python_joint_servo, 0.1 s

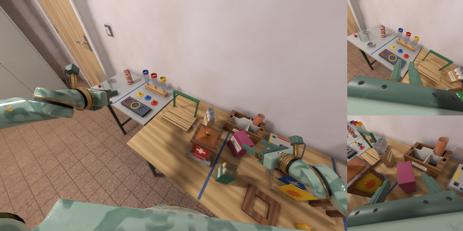R joints -29 60 3 130 -164 35 21, 401 -328 157, 78 25 -57, 30 -95 0, 84. L joints 84 81 -89 138 42 -64 -89, 486 302 330, 87 -9 -49, -10 -100 0, 19. Torso joints 396. Base. Head 6 49. Camera 125 8 630, 66 6 -75, 10 -100 0
right.servo_j([-0.509, 1.053, 0.057, 2.266, -2.870, 0.618, 0.373])
right.gripper.move(0.084)
left.servo_j([1.458, 1.412, -1.547, 2.404, 0.728, -1.111, -1.549])
left.gripper.move(0.019)
torso.move(0.396)
base.move(0.000, 0.000, 0.000)
head.move(0.099, 0.851)

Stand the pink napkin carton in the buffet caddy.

right.servo_j([-0.450, 1.033, 0.015, 2.245, -2.860, 0.637, 0.339])
left.servo_j([1.462, 1.412, -1.545, 2.404, 0.734, -1.112, -1.551])
torso.move(0.394)
